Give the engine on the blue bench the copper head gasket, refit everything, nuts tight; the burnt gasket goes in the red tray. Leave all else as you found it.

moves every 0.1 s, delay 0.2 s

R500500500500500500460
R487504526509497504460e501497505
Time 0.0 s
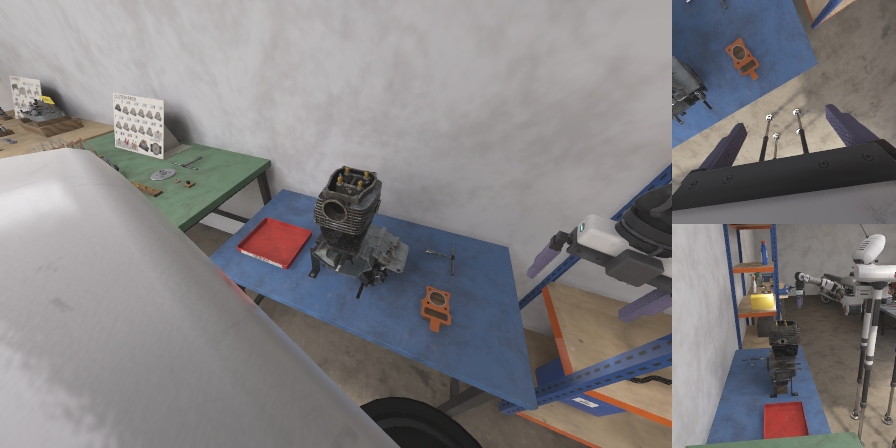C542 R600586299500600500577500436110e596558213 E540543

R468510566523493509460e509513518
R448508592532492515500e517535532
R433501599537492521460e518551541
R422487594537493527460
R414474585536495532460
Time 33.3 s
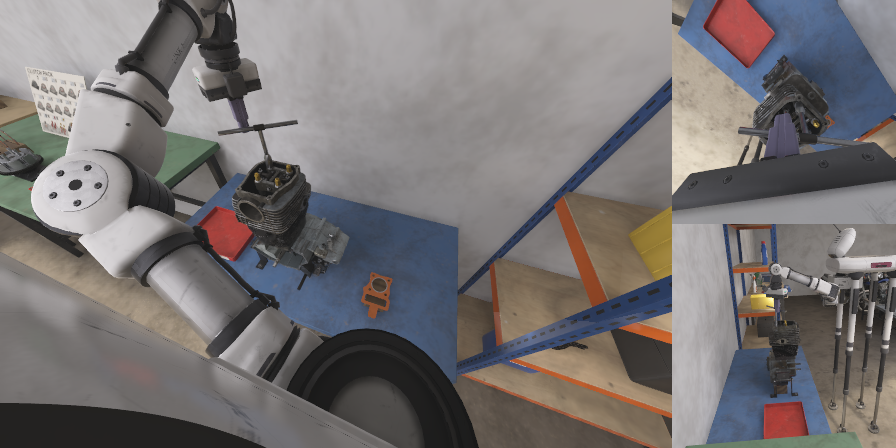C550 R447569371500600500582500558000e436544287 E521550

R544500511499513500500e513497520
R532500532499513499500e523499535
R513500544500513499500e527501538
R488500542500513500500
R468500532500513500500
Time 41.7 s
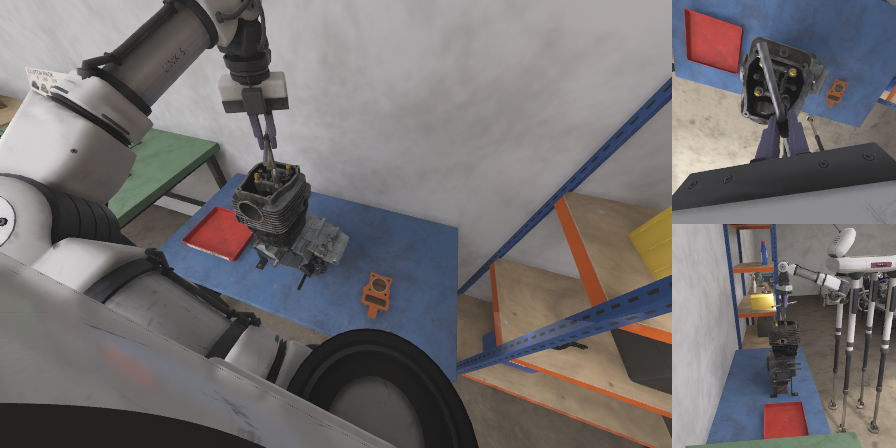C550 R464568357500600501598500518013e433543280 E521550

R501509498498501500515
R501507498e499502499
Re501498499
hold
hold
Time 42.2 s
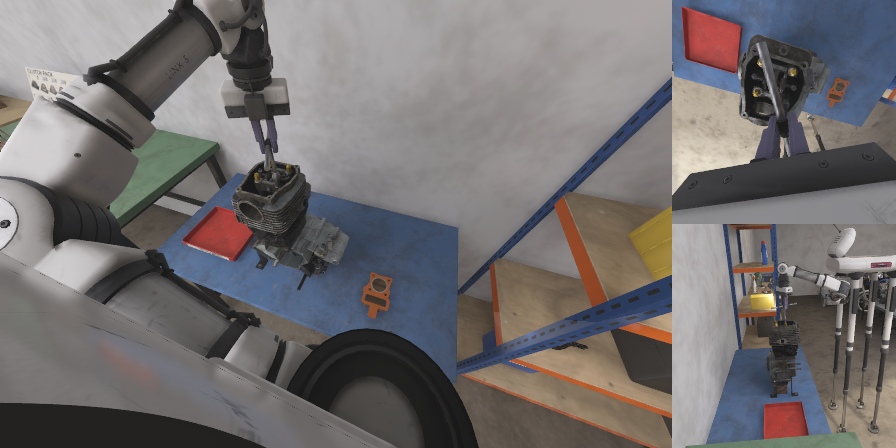C550 R465570357500600500599500517016e432543279 E521550

hold
R500498500
R499487499
R497476496500500500472
R487482484e495500489
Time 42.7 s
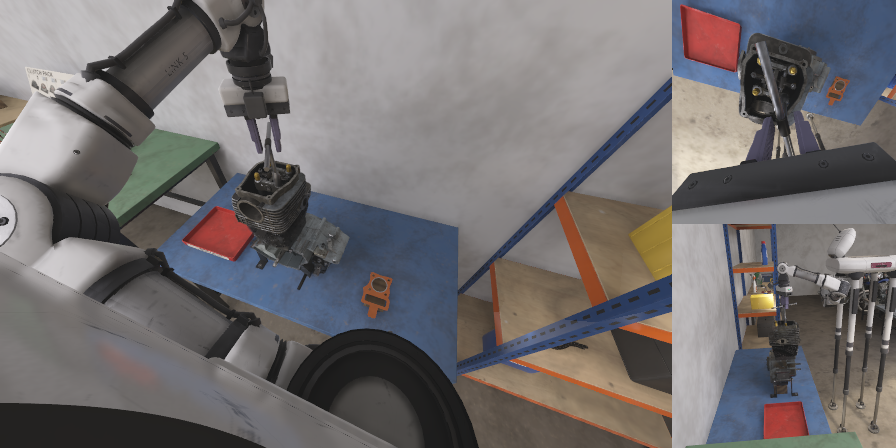C550 R464568356500600499599500517028e433542280 E521550

R478497474e488503474
R481512480e488504474
R492519491e493502483
R499515499e498499492
R500506500
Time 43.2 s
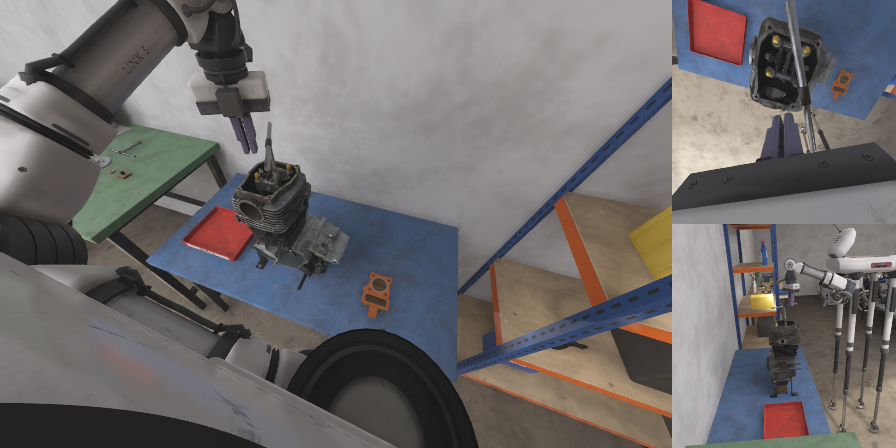C550 R458568348500600500599500517000e429543271 E521550

hold
hold
R509500496
R521500494500501500500
R534500501500502500500
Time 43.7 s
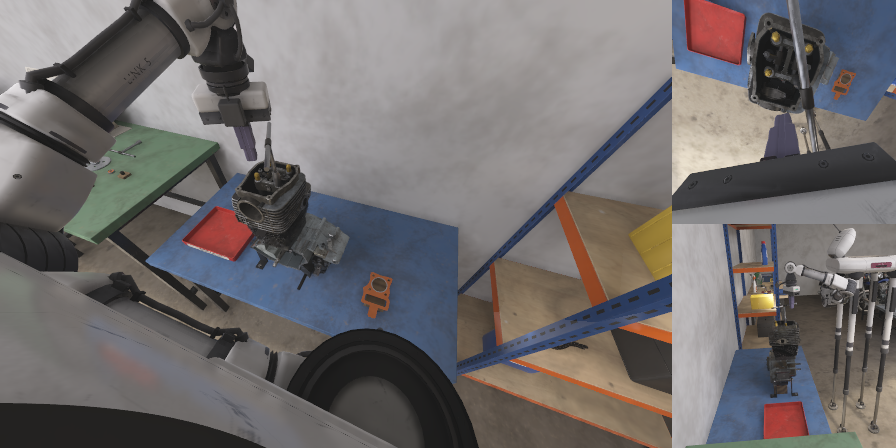C550 R459569347500600500599500517000e429542269 E521550

R541500514500503499500e510500528
R533500531500503499500e515500538
R515500543500503500500e519498539
R490500542500503500500
R470500533501503500500
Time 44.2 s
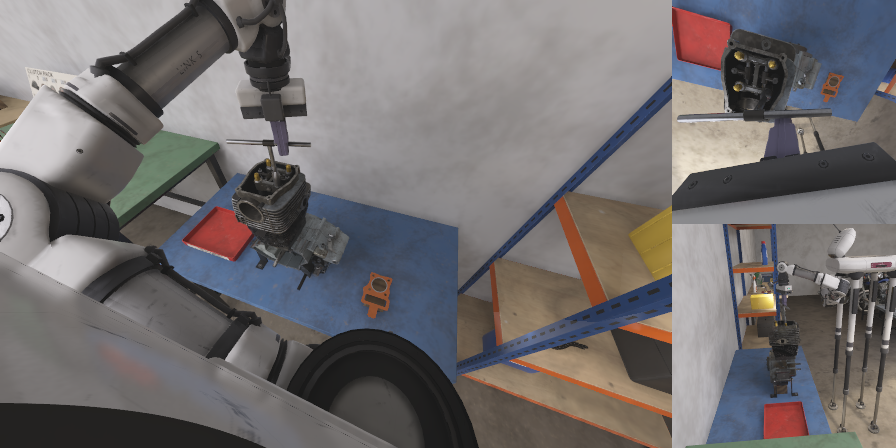C550 R474569358500600499599500512000e435541284 E521550

R457500512501503500500
R455500491501503500500e487504480
R466500470501503500500e481502466
R485499457500503501500e481502460
R510499457500503501500e486501467
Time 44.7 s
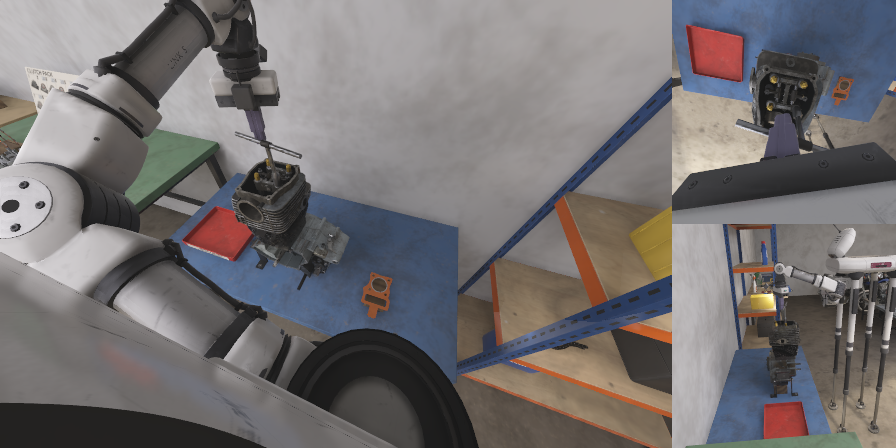C550 R456569360501600500600499506000e433544280 E521550

R530500467500503500500e494499481
R543500488499504500500e504495504
R545500510499504500500e512493524
R533500531499503500500e517495536
R513500543499503499500e519497538
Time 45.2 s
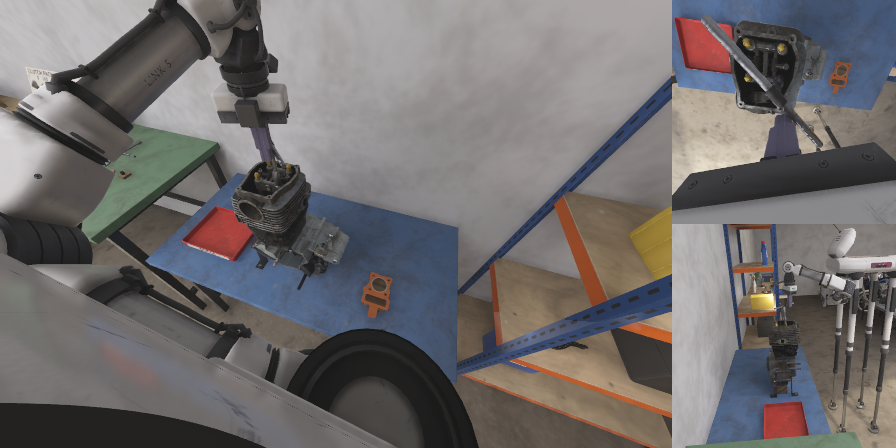C550 R471569349500600500600500500000e431542276 E521550

R489500542500503499500e515501529
R469500533501503500500e507504516
R457500511501503500500e495506496
R455500489500503500500e486506480
R467500469500503500500e481505467
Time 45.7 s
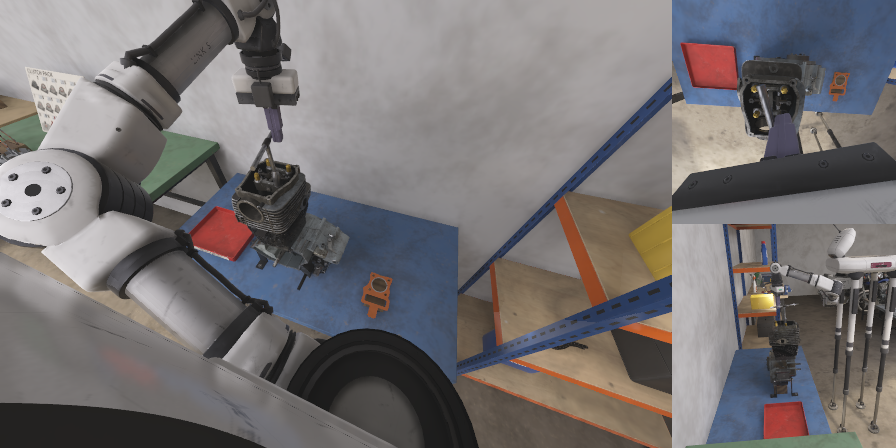C550 R463569366500600500600500494000e436543287 E521550

R487499457500503500500e481503461
R512499458500503501500e486501467
R531500468500503501500e494499482
R543500489500503500500e504495505
R545500511499503499500e512493524
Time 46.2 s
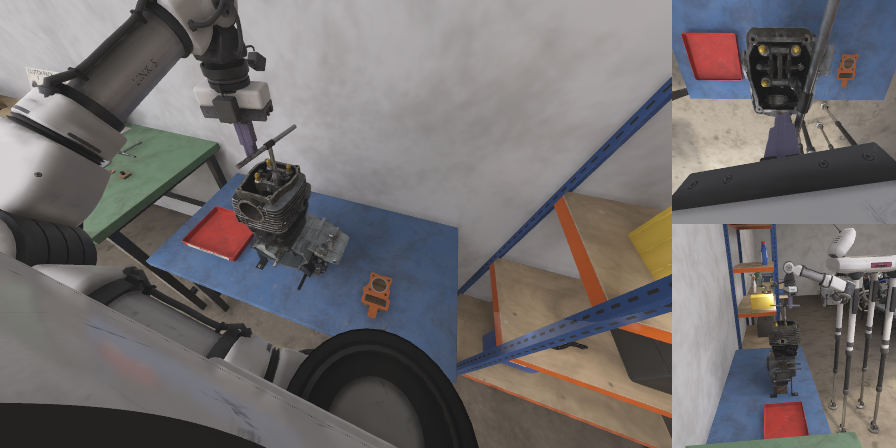C550 R461569348500600500599500489000e429544272 E521550

R532500532499504499500e518494537
R513500544500503500500e520498538
R488500542500503500500e515502529
R468500532500503500500e507504515
R457500510501503500500e495505496
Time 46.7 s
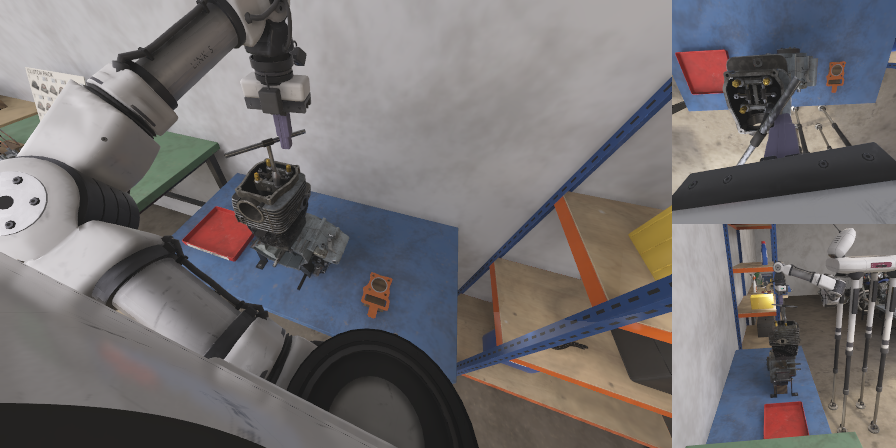C550 R472568363500600499598500483000e437542287 E521550

R456500488501503500500e485506479
R468500468500503500500e480505466
R488500456500503500500e481502461
R513500458500503501500
R532499468500503500500
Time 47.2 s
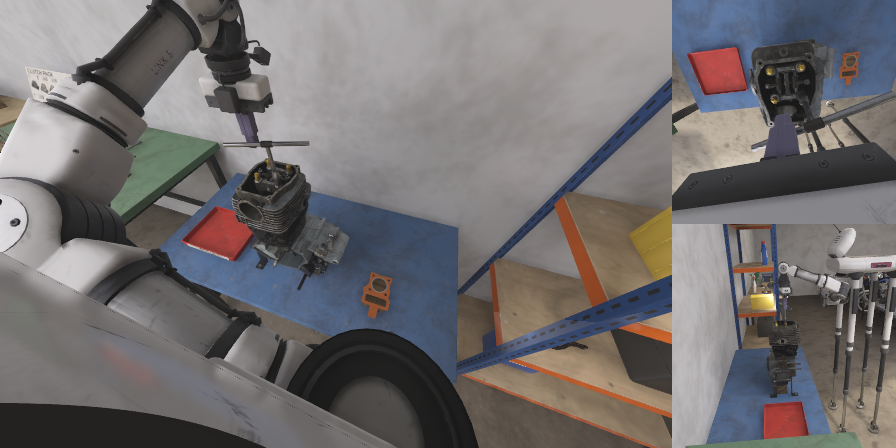C550 R455569355500600500597500477000e430545276 E521550

R543500491500503500500
R544500513499503500500e514491526
R532500532499504500500e519492536
R514500543500504499500e520496537
R497500538
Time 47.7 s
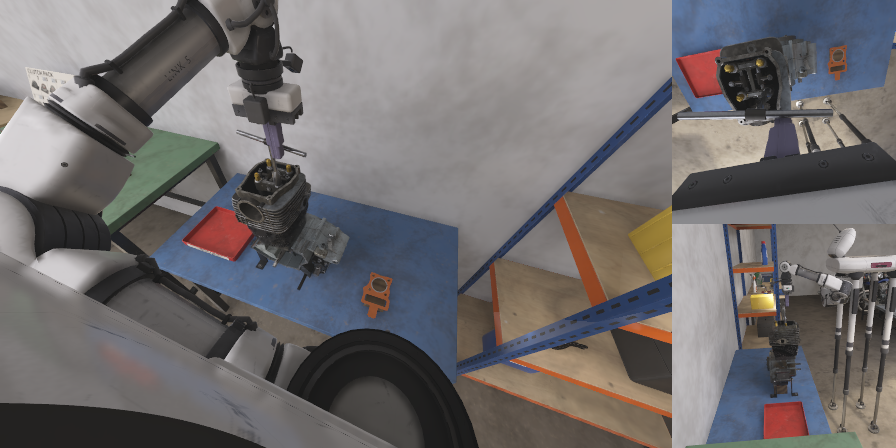C550 R473568354499600500596500471000e433543281 E521550

R488500526500501500500
R490500512
R496500504
hold
hold
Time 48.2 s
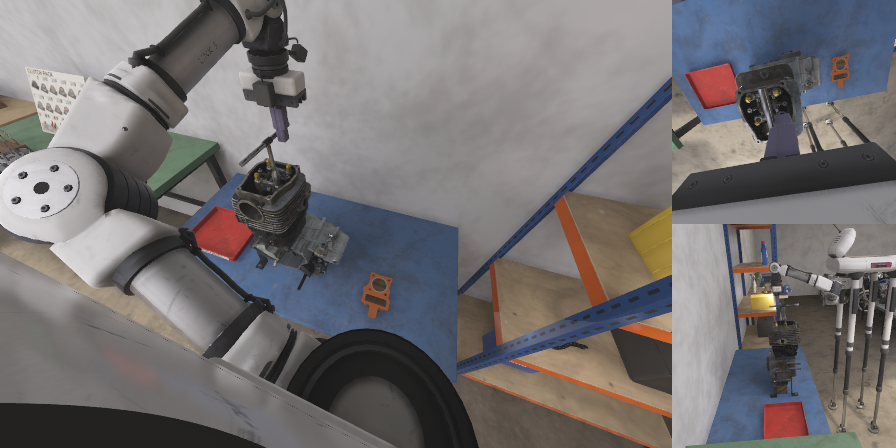C550 R471569366500600499595500469000e438543290 E521550

R506495494
R510489488500501500528
R502483486
R490482487500500500500e496498492
R480493487e490505487
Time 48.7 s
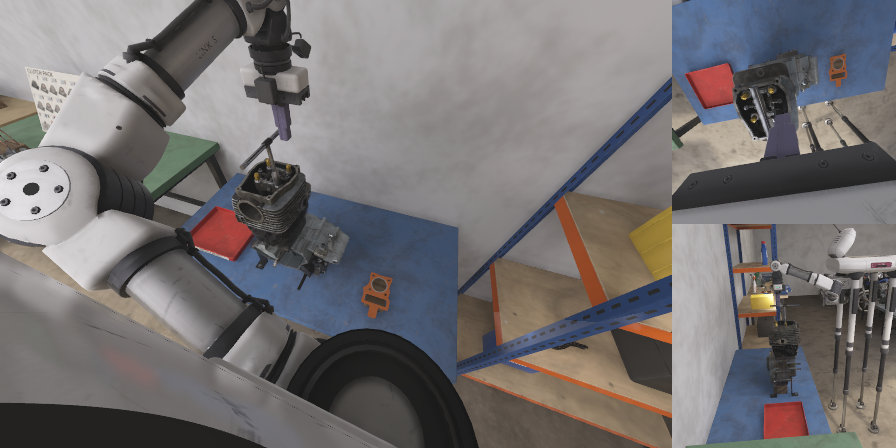C550 R472564362500600500595500468000e438541288 E521550

R476508487e487504480
R483519492e489505483
R494522497e492508491
R500515500
hold
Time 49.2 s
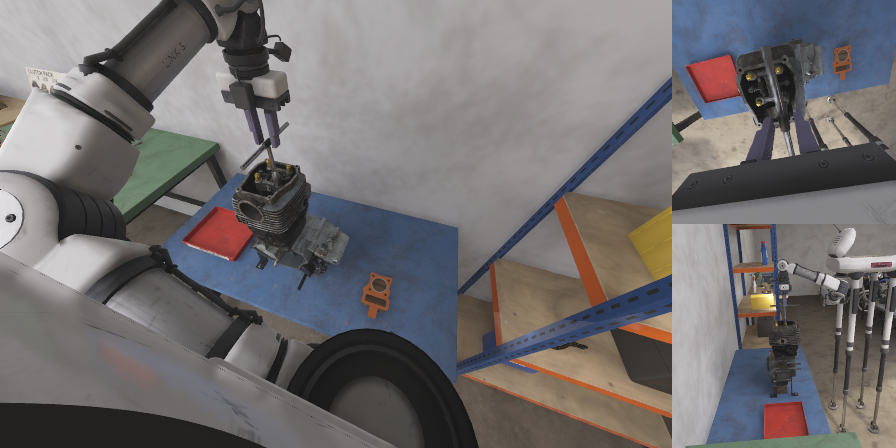C550 R464569357500600500595500468028e433544281 E521550

hold
R500500500500500500472
hold
hold
hold
hold
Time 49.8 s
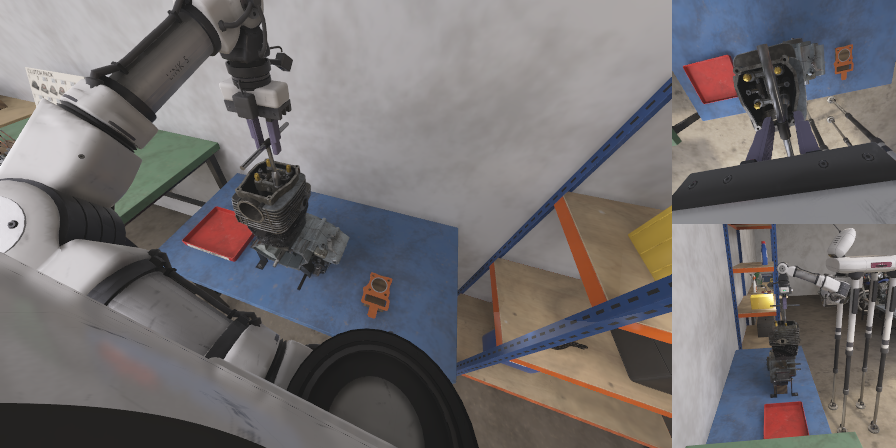C550 R464570357500600500595500468028e432545281 E521550

hold
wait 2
R500496500
R500492500
R500486500
R502481502502496500500
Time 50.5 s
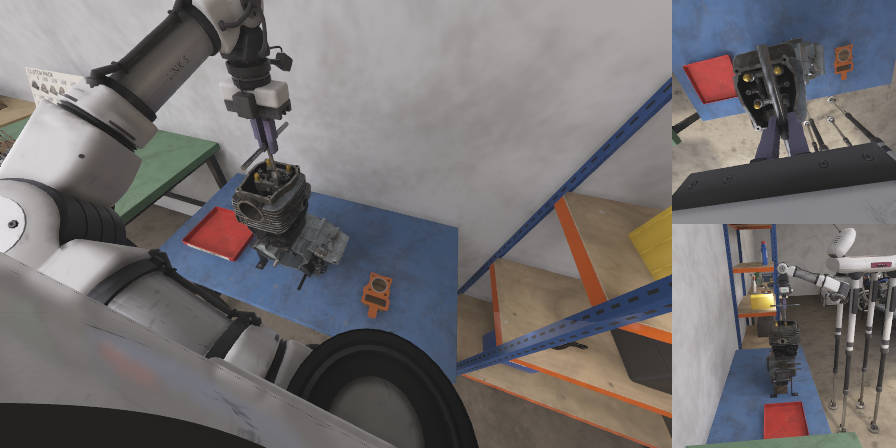C550 R464569357500600500595500468013e433544281 E521550

R508481513508480499500
R515487523513466498500e505497506
R514500522512467499500e502504507
R509510516509476499500e499504503
R504508508505488500500
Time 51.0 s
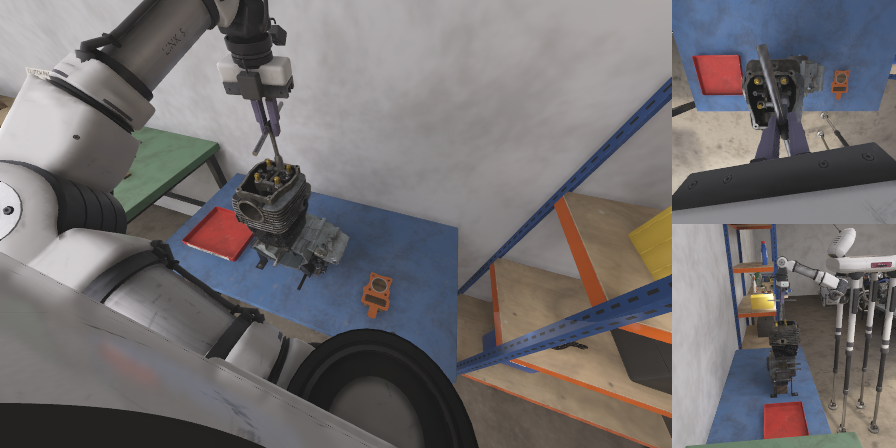C550 R468561363500599512600500501013e435542283 E521550

R501502502502496500500
hold
hold
R499504500499501500500
R500508499
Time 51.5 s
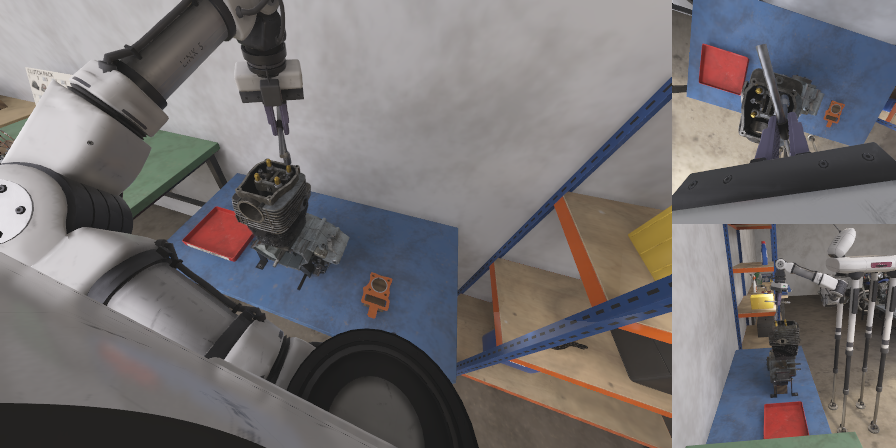C550 R470565366497598518598500518013e435542283 E521550

R500507497
R500503496
R500500502
R499500508
R500500502
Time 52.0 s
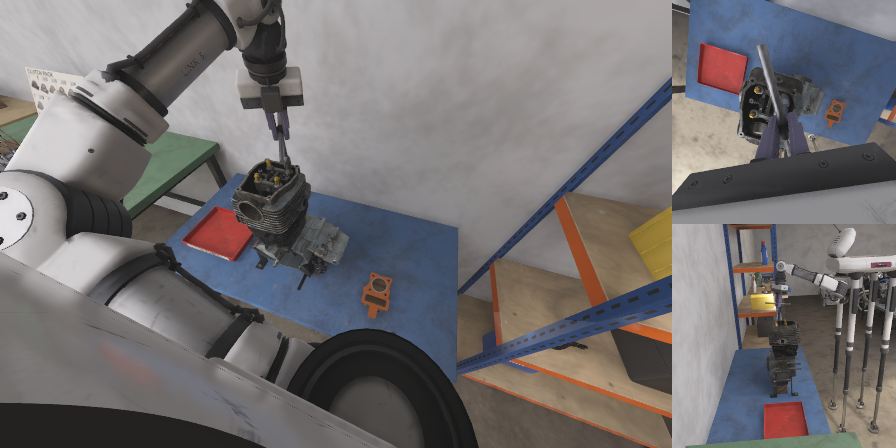C550 R470567366497598518599500517013e434544283 E521550

R501501494500500500500
R500501498
R499500505
R500500502
R501500495e498498493
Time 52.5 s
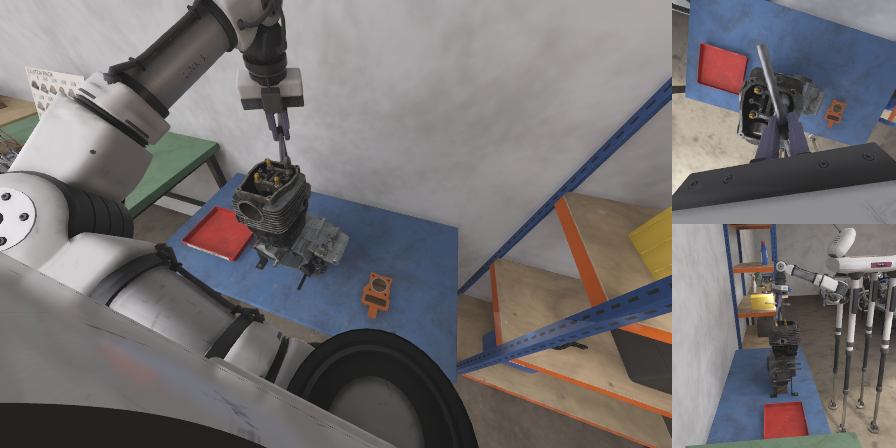C550 R470568367497599516599500517013e434544284 E521550

R500500500499500500500e501497499
R499499510495500499500e509497514
R499499513492500499500
R499500510491500499500
R499500504492500499500
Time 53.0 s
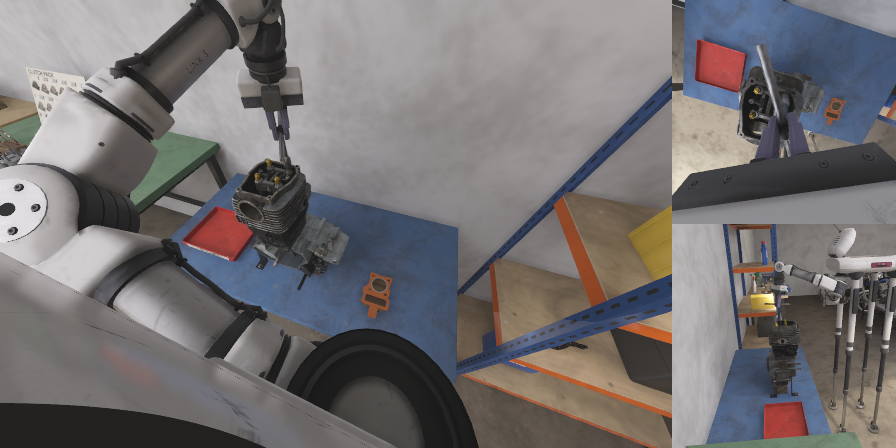C550 R469568369498599511599500517013e437543288 E521550

R500500501494500499500
R500501499
hold
R500501498
hold
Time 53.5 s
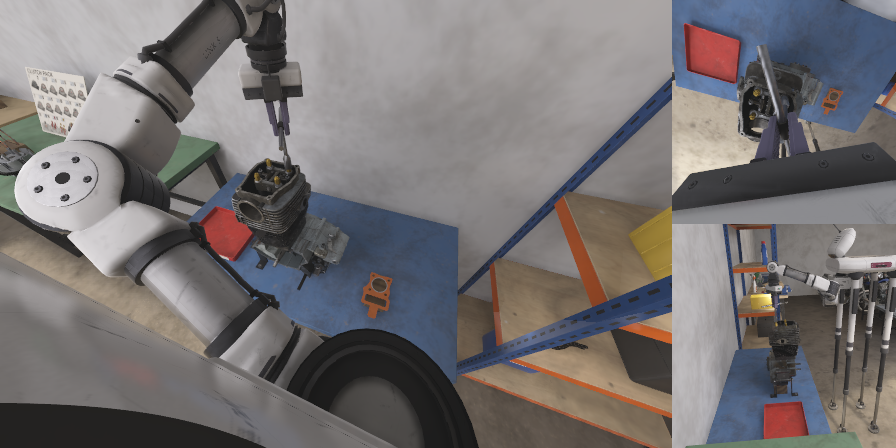C550 R469568371500600501599500517013e440543293 E521550

hold
R500505498498500500500
R500509497498500500515
R501507497
hold
hold
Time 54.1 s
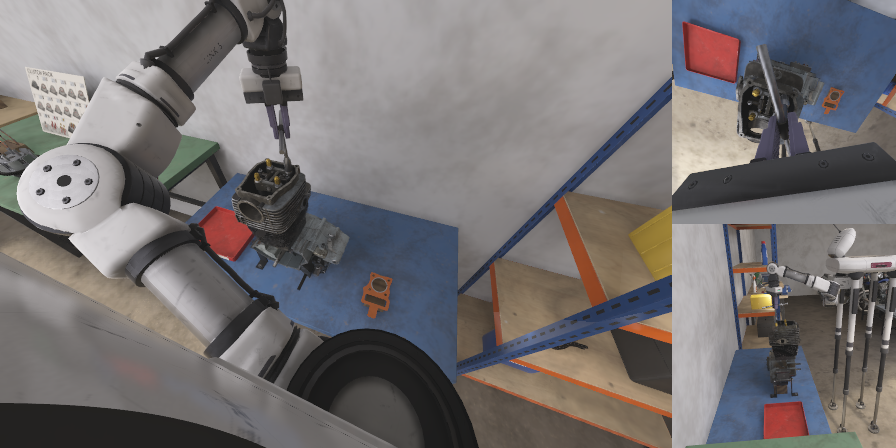C550 R469570370500600500599500517013e439544293 E521550

hold
hold
R499498500
R499486499
R497475496500500500472e506486498
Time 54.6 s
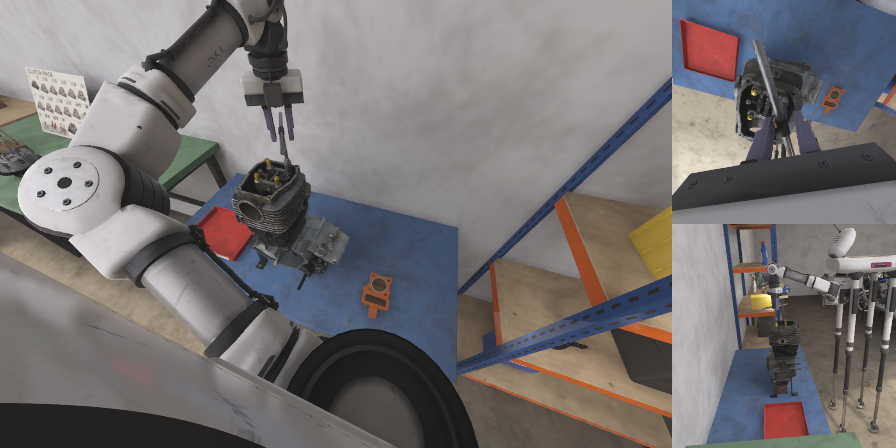C550 R469570370500600499599500517028e439544293 E521550

R487482485e496490486
R478496475e484500475
R482511480e483508479
R492520491e489510489
R499516498
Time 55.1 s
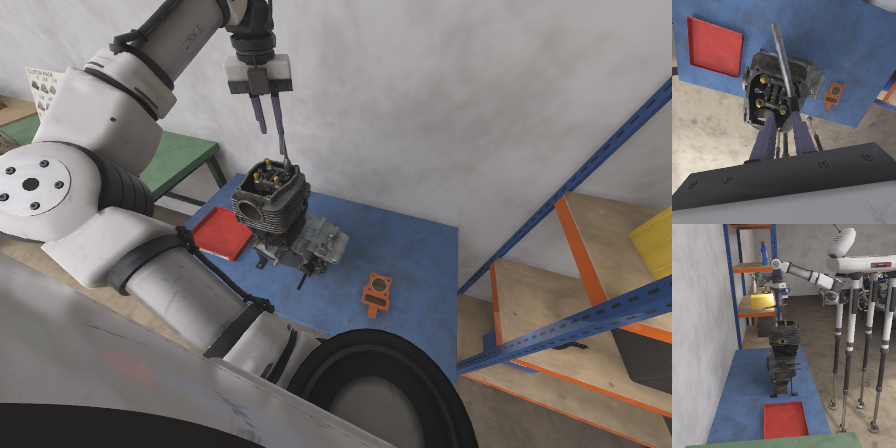C550 R463564363500600500599500517008e436542285 E521550

R500506500
hold
hold
R510500496
R521499494500501500500
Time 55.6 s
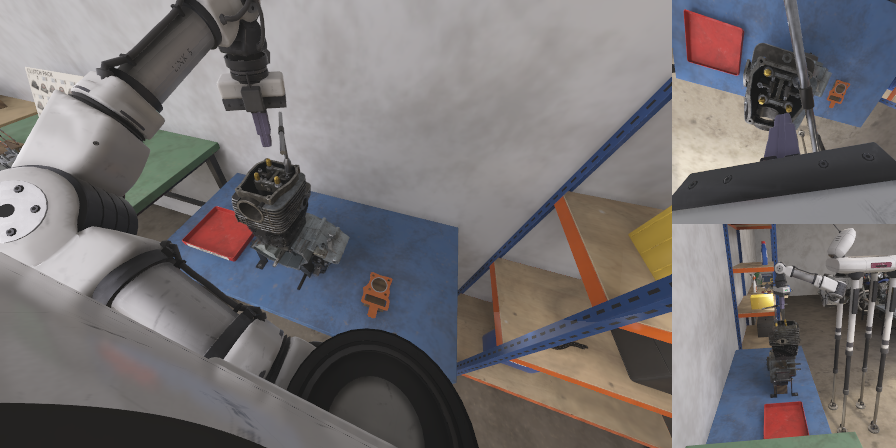C550 R462569362500600499599500517000e434544284 E521550

R534499501501502500500
R541499514501503500500e516494523
R534500531500504499500e524494533
R516500543500503499500e526498536
R490501543500503500500e521502528
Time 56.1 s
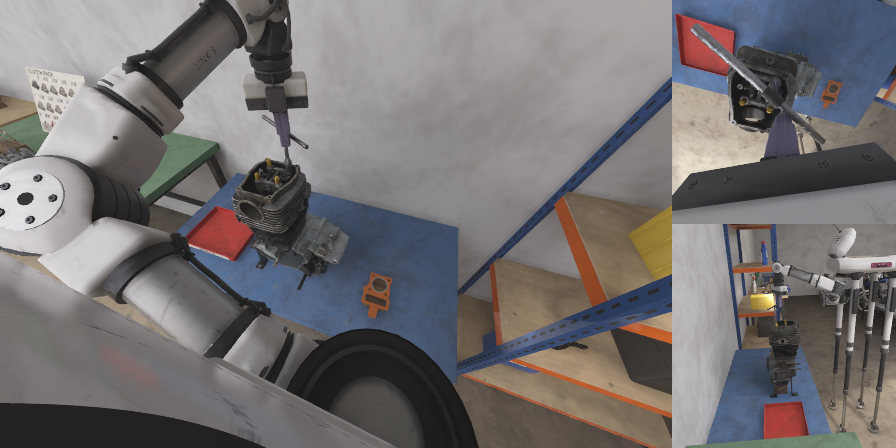C550 R477569365500600500599500514000e441542293 E521550

R469500534500503500500e513502517
R457500512500503500500
R455500490501503500500
R466500469501503500500
R484500457501503501500e472501461
